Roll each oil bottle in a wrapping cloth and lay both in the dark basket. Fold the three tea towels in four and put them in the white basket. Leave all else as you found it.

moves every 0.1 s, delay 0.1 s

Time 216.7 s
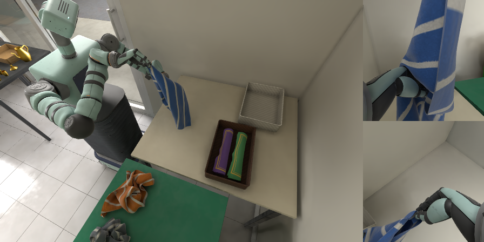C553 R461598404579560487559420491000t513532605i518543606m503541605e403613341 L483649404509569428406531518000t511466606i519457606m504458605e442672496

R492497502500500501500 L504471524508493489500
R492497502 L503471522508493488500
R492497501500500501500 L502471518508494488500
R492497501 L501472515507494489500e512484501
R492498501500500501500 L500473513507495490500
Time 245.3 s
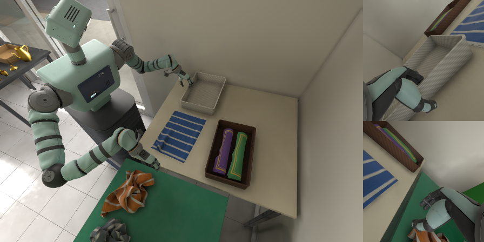C553 R455687334505600497582494442034t513516605i517563605m503563605e369652312 L498693478508600496408509539043t513488605i518433606m503433605e416681524

L494498503500500501500e497501500
L496498502i500501499m500501500
hold
hold
hold
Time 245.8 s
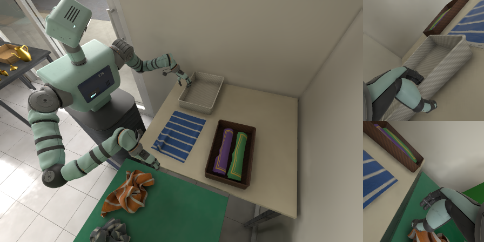C553 R455687334505600497582495442034t513516605i517563605m503563605e369652312 L495693479507600497408507539042t513488605i518433605m503433605e414680525

hold
L500499500
hold
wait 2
R499498503t500495500i500505500m500504500 L504494498501499500500t500499500m500501500
R499498506 L507489496t500494499i500503500m500502499
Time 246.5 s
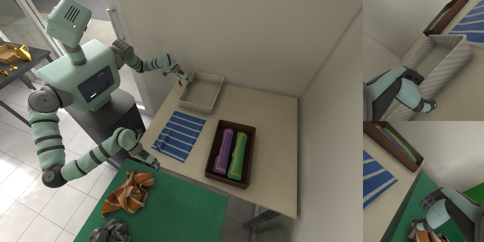C553 R455687334505600497582494442034t513516605i517563605m503563605e369652312 L496693479506600497408507539042t513488605i518434605m503433605e414681524

R499499509500499500500t500496500 L506478494501501500500t500498500i500502501m500502500
R499499513500498500500 L502467492500503500500t500496500i500502501m500502500
R499498515500497500500 L499463488500504500500t501489498i500507499m500505499
R499498516500497500500 L498467485500504500500t500499500i500502500m500501500e530483508
R499499517500498500500 L499477481500508500500e527489501
